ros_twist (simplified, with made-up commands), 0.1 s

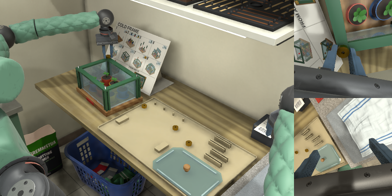R 679 -558 308, 31 14 -94, -27 -94 -23, 110. L 803 516 158, 0 0 -100, -90 44 0, 26. Base. Camera -43 -835 920, 53 64 -55, 77 -64 0

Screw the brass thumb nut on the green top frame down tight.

right_twist: {linear: {x: 0.000, y: 0.000, z: 0.000}, angular: {x: 0.00, y: 0.00, z: 0.00}}
right_gripper: {position: 0.110}
left_twist: {linear: {x: -0.004, y: -0.006, z: -0.001}, angular: {x: -0.05, y: 0.06, z: -2.06}}
left_gripper: {position: 0.000}
cmd_vel: {linear: {x: 0.000, y: 0.000}, angular: {z: 0.00}}
